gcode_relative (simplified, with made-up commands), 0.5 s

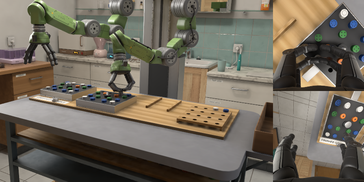R 578 -366 172, 0 0 -100, -26 97 0, 126, tips 18 -74 147, 18 74 147, -18 74 147, -18 -74 147. L 502 63 60, 26 25 -93, 72 -70 2, 4, tips 18 10 130, 18 -10 130, -18 -5 127, -18 7 128. Base. Camera 1612 720 390, -86 -45 -24, -47 88 3

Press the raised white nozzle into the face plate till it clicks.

T1 G91 G1 X0.8 Y0.6 Z-0.2
T2 G91 G1 X1.4 Y3.7 Z-1.9 A0.0 B0.0 C0.0 S3.2
T2 M100 (middle) 0.0 -1.8 0.7
T2 M100 (ring) 0.0 1.1 1.7
